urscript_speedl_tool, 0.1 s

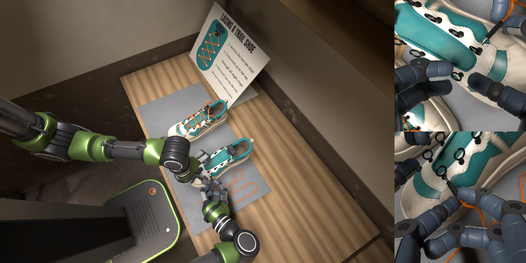R 62 724 104, -1 56 83, 99 12 -7, 0, tips 0 -8 145, 12 6 145, -12 -21 97. L 27 700 171, 51 80 31, -43 55 -71, 14, tips 0 16 129, 12 -15 130, -12 -15 130. Base. Camera 800, 0 91 41, 100 0 0

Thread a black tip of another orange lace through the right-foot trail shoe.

speedl(in_tool([0.000, 0.000, 0.000, 0.00, 0.00, 0.00]), a=5) # right
rq_move(255) # right
set_thumb([0.000, 0.000, 0.000]) # right
set_index([0.000, 0.000, 0.000]) # right
set_middle([0.000, 0.000, 0.000]) # right
speedl(in_tool([0.000, 0.000, 0.000, 0.00, 0.00, 0.00]), a=5) # left
rq_move(226) # left
set_thumb([0.000, 0.000, 0.000]) # left
set_index([0.000, 0.000, 0.000]) # left
set_middle([0.000, 0.000, 0.000]) # left
set_base([0.000, 0.000, 0.00])
